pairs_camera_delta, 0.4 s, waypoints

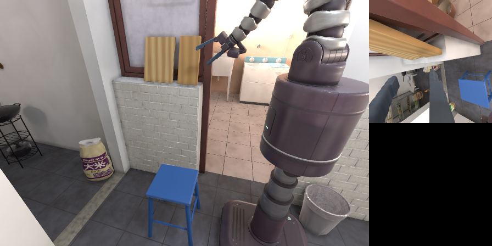R 146 -385 1079, -61 39 68, 68 71 20, 94. Camera 1319, -1 -88 -48

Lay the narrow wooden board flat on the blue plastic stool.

position x=+27 y=-11 z=+67 rotation rx=+22.8 ry=-11.8 rz=-5.0 grip=-4
